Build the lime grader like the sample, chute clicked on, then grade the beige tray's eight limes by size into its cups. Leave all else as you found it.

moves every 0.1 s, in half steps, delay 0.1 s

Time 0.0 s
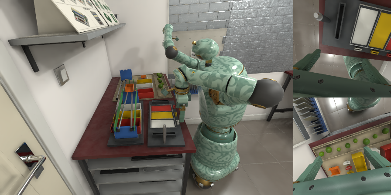C530 R545580578501600500493500400110e545558514 L539612394500600499506501600110e593557346

hold
R503494499 L502494501e509480508
R504480501e507482500 L503480499e525440524
R507462500501500503500e513468502 L504462501501500503500e533410537
R507450500e518458502 L504450501e532404538
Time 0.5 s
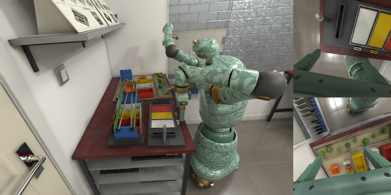C530 R546573577500600500493500400110e546553514 L540606394499600499507501600110e598545351

R504444501e521450505 L503444499e525410538
R500454500e519456503 L500452500e516426530
R500464500e513464502 L500462500e509442518
R500464500e512466503 L500462500e506446516
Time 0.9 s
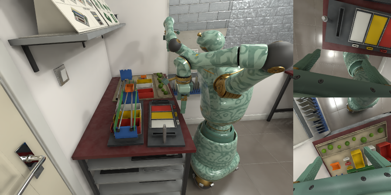C530 R546564578500600500493500400110e551544514 L540596394500600499507501600110e601528358

R500462500e512464503 L500462500e504446515
R499462502e512464503 L500462500e503446517
R496468499500500500500e511468502 L497468501e499446516
R496482499e504480501 L497482501e493456510
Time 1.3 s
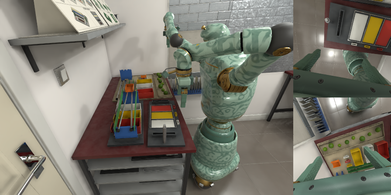C530 R546557578500600500493500400110e553536515 L539589394500600499507501600110e602516362

Re499494502 Le494480506
R498500499498500499500 L500500500500500500500
hold
hold
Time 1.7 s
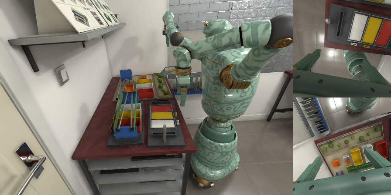C530 R545556577501600499493499400110e553535515 L539588394500600499507501600110e601514362

hold
B500499502
B499496510
B498491521
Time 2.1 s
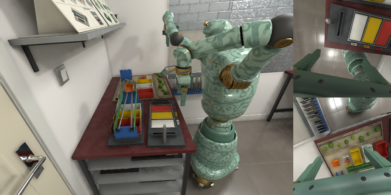C530 R543556577501600499495499400110e553535515 L541588393500600499505501600110e603513362

R503498502 B497486533
B496481543
B495477553
B494474561
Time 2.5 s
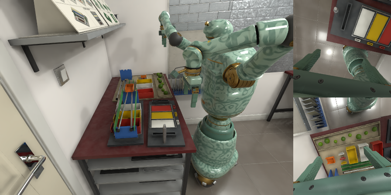C530 R531556571501600499510499400110e550535511 L555588388500600499490501600110e619514366

B494471568
B494469572
B494467575
B494467576
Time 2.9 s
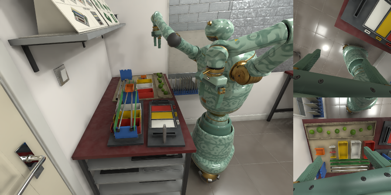C530 R517556560501600500529499404110e546535504 L576588386500600499471501596110e646514378

B494468574
B494469571
B495470568
B495473561
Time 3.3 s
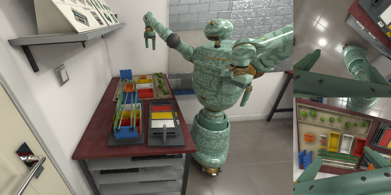C530 R503556544501600500549499413110e544535497 L599588388500600499451501587110e669514395

B495477554
B496481544
B497486534
R500500500 B498491522
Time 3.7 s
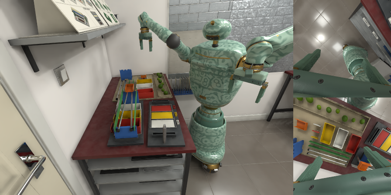C530 R496556532501600500562499421110e544535491 L614588392500600499438501579110e681514409

B499495511
hold
hold
hold
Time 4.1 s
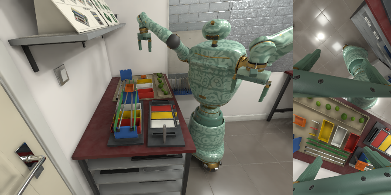C530 R495556531501600500563499422110e543535491 L615588392500600499437501578110e683514411

hold
hold
R502500504
R503502514504502498500
R508504532512506493500
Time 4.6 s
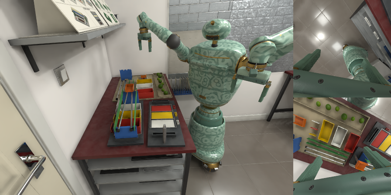C530 R496556533502600501562500422110e543535491 L615588392500600499437501578110e683513411

R511508551517510490500
R519508568523514484500e462528510
R529506582530518481500
R541500593536522476500
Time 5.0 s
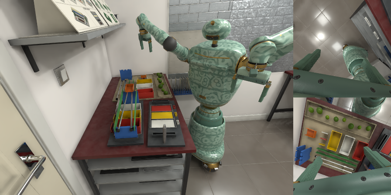C530 R501558549516597520552509415110e535541493 L615588392500600499437501578110e683514411

R558488597543526469500e445554521
R573472595547530462500e438566528
R585456584551534457500e435580536
R598436562555540450500e438588542
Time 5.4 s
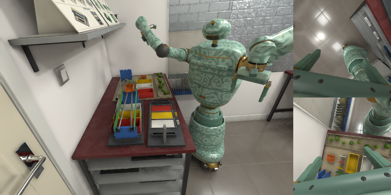C530 R517551569549575544537528411110e523554499 L615588392500600499437501578110e683514411

R604416529557546447500e441594552
R603402487558554443500e446602562
R591398436559560441500e452608574
R573404381561568442500e462612588
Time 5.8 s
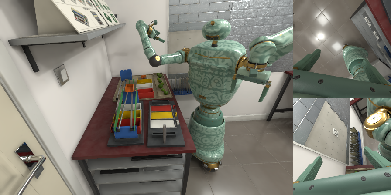C530 R536532565585533541520551417110e511575512 L615588392500600499437501578110e683514411

R551422327559580445500e470606605
R527448296546588456500e474582620
R499476294529592471500e479544628
R474498306511594488500e483512629
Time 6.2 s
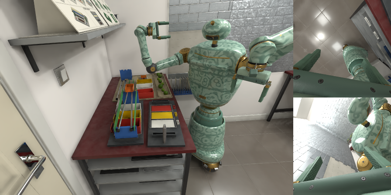C530 R542520518597495477489576436110e505592536 L615588392500600499437501578110e683514411

R446522323501596506500e489492630
R412550341499596519500e498482631
R379576368500594532500e509474629
R361606402506586548500e520466624
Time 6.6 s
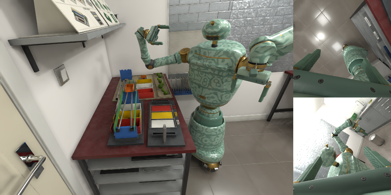C530 R525531489567507426444571456110e505588563 L615588392500600499437501578110e683514411

R373640441521568562500e524458611
R413658482539540567500e523454583
R449660514554516563500e519454558
R469650542561502553500e515458542
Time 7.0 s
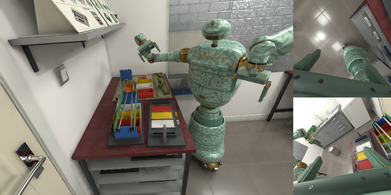C530 R505564482528550418408539493110e510580582 L615588392500600499437501578110e683513411

R473636561560498543500e515466534
R473622576557496536500e516474533
R475608587555494530500e518476531
R479594592550494522500e519482532
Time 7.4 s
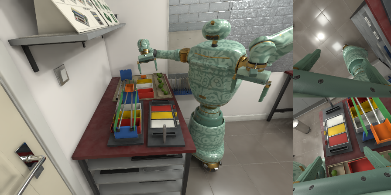C530 R499592498510585449401512501110e514573590 L615588392500600499437501578110e683514411

R483580590546496517500e519486530
R488570589542496514500e518490524
R495558583538496509500e516492523
R498548574533496505500
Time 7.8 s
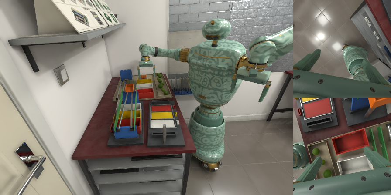C530 R496609520501598481400501499110e518571596 L615588392500600499437501578110e683513411

R501538563527496503500
R503530553522496503500
R504524544518498502500
R504518534513498499500
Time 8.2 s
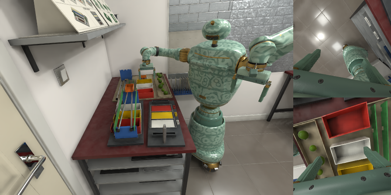C530 R497615530500600495400500497110e521572600 L615588392500600499437501578110e683514411

R503512524510498500500
R502506511
hold
R502498501
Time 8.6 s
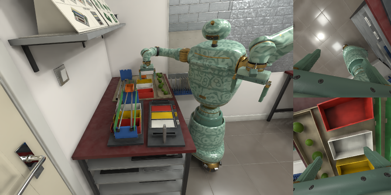C530 R497617533500600500400500496110e522572601 L615588392500600499437501578110e683513411

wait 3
R499500504
R500502529
R499504562500500500460
R498506595500500500460
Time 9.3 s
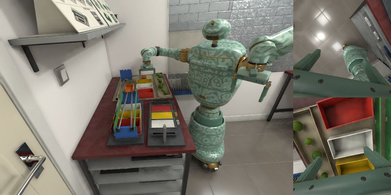C530 R497618540500600500400500496098e527572606 L615588392500600500437501578110e683514411

R496508620500500500460
R496510630500500500460
R498512629503500499460e589494550
R498518621503500499486e578500538
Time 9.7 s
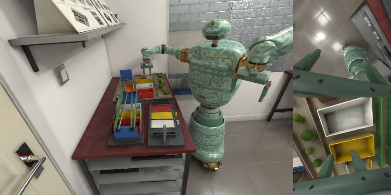C530 R496620567500600500400500496018e547570619 L615588392500600500437501578110e683514411

R497528604
R497540568
R500546529
R500530507
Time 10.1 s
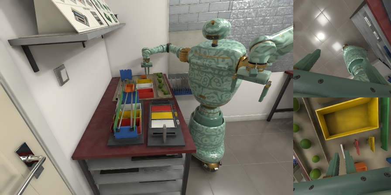C530 R496628583501600500400501496016e556570623 L615588392500600499437501578110e683513411

hold
hold
hold
R496520499
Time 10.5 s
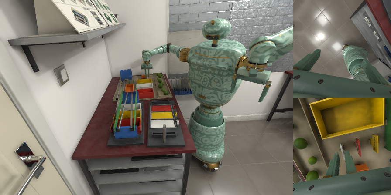C530 R496629583500600500400500496016e556570623 L615588392500600499437501578110e683513411

R496540499499500502500
R497544501
R500538500e497514498
R500522500
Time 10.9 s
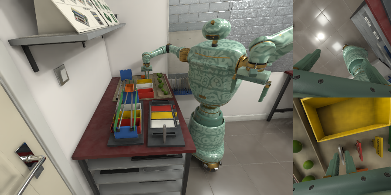C530 R495638583500600500400500496016e555572623 L615588392500600499437501578110e683514411

hold
hold
R502498501500500500484
R500500500
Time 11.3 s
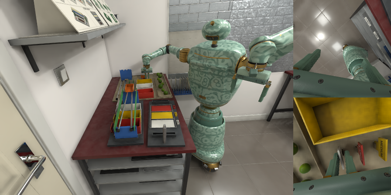C530 R495639583500600500400500496016e555572623 L615588392500600499437501578110e683514411

hold
hold
hold
hold
R496472499
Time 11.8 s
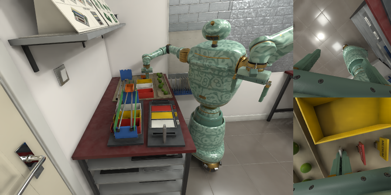C530 R495639583501600500400501496003e555572623 L615588392500600499437501578110e683514411

R499442494
R503420473
R514416447499500497500e480492494
R524442415497500493500e455502481
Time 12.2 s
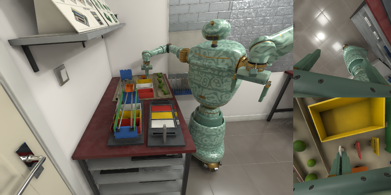C530 R496624577500600500400500496003e553570622 L615588392500600499437501578110e683514411

R529474389496500492500e437508472
R532492377497502491500
R535498374495502489500
R535500374494502491500
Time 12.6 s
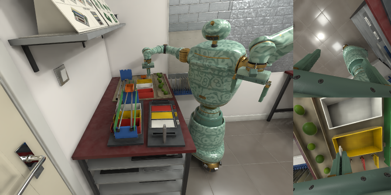C530 R503621552507600498400507497003e538571614 L615588392500600499437501578110e683514411

R533500375494502491500
R535500374494502491500
R534500371494502491500
R533500373496502492500e423502402
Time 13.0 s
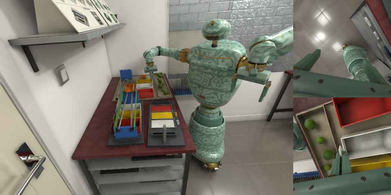C530 R509621528512599494401512498003e519573598 L615588392500600499437501578110e683514411

R533500375496502492500e434500398
R535500374494502491500e442506389
R535502374494502491500e452512385
R535502374494502491500
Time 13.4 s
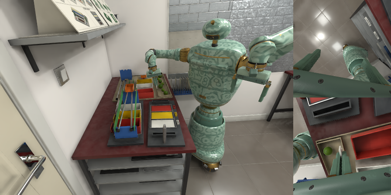C530 R517622497519598492402519499003e506574574 L615588392500600499437501578110e683513411

R535500374494502491500
R535500374496502492500
R533500373494502494500
R533500373493502493500
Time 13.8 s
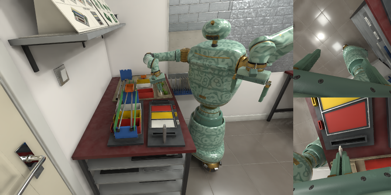C530 R524622472525596489403525499003e502577547 L615588392500600499437501578110e683513411

R535500374494502491500
R535500374494502491500
R535500374494502494500
R535498374494502494500
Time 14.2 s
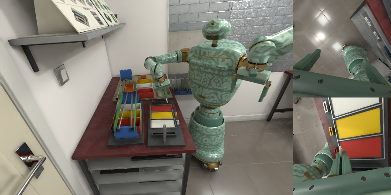C530 R531622445531594486405531500003e507578521 L615588392500600499437501578110e683513411

R532500377494502494500
R530510388494502494500
R526522404494502494500
R514536440
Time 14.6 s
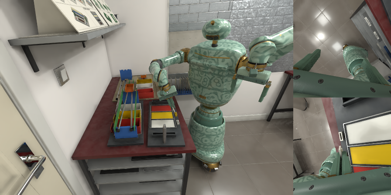C530 R538624419536592484407537500003e520579499 L615588392500600499437501578110e683513411

R506544473
R501528491
hold
hold
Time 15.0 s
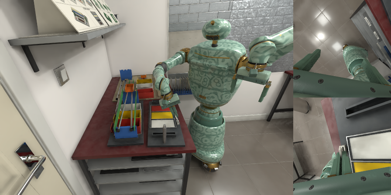C530 R539631414537591482407537500003e523582496 L615588392500600499437501578110e683513411

hold
hold
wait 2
R501498503
hold
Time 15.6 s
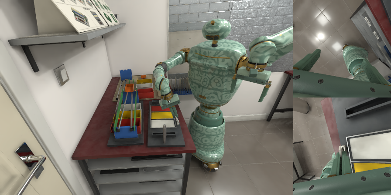C530 R539631414537591482407537500003e523582496 L615588392500600499437501578110e683513411

hold
hold
R504508501
R509516501
R506514502
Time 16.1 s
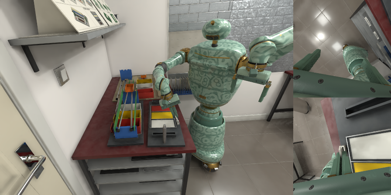C530 R540632414537591482407537500003e523583496 L615588392500600499437501578110e683513411

R502510501
R497506501
R496504502499500502500
R501502503500502514500
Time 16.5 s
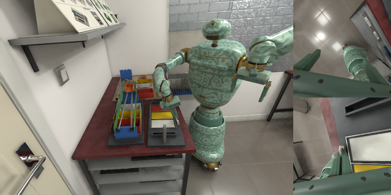C530 R540634414537591482407537500003e523584496 L615588392500600499437501578110e683513411

R502500504501502527500
R502500504505502532500
R503504502509502533500
R506506499515502532500
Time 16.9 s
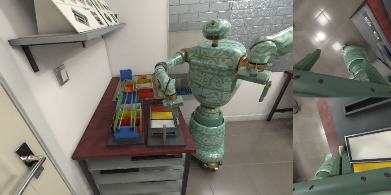C530 R541634414518597484402519501003e524579494 L615588392500600499437501578110e683513411

R504510498519502525500
R502510497519500518500
R499508497515500510500
R499504497509500504500
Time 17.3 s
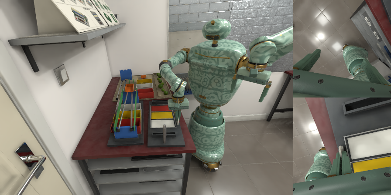C530 R542637413501600498400501503003e533575486 L615588392500600499437501578110e683513411

R498500499
R497498501499500502500
hold
hold
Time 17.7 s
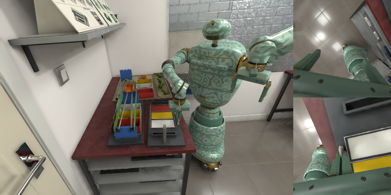C530 R542637413501600500400501503003e535575485 L615588392500600499437501578110e683513411

R497498501500500500511
hold
hold
hold
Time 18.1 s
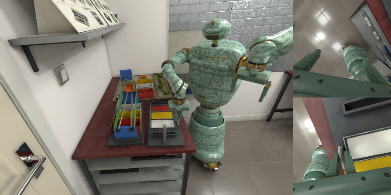C530 R542637413501600500400501503014e535575485 L615588392500600499437501578110e683513411

R502494501
R502470501
R499444509
R487438537
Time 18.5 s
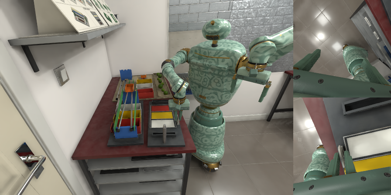C530 R542633413500600500400500503014e533571486 L615588392500600499437501578110e683513411

R473446569500500500503
R460468596e416486585
R453488616501498498500
R450498623
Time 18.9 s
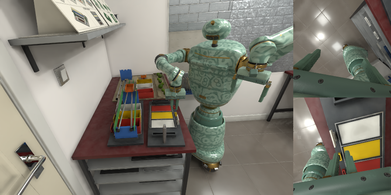C530 R534623433500600499400500502017e516567504 L615588392500600500437501578110e683514411

R449498625
R449498625503498499500
R449500625
R449500625
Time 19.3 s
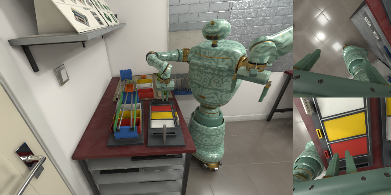C530 R523623457500600499400500501017e504566531 L615588392500600500437500578110e683514411

R450498623501498498500
R448498624
R448498624503498499500
R449500625
